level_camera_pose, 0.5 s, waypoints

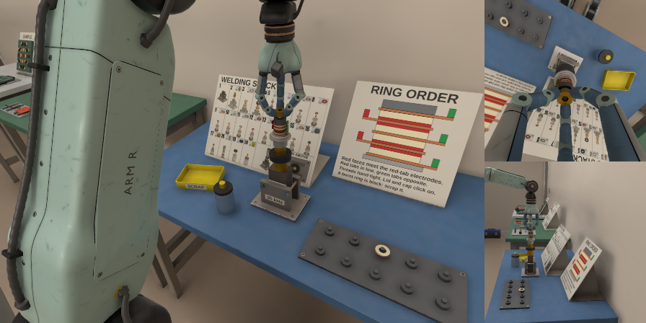R 65 264 587, 0 100 0, -77 0 63, 19, tips 0 -18 146, 16 8 146, -15 9 146. Base. Camera 559, -5 57 82, 100 8 0
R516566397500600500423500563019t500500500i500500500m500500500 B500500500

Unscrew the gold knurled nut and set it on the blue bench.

R516565397500600500407500462004t500514493i482489489m519491489
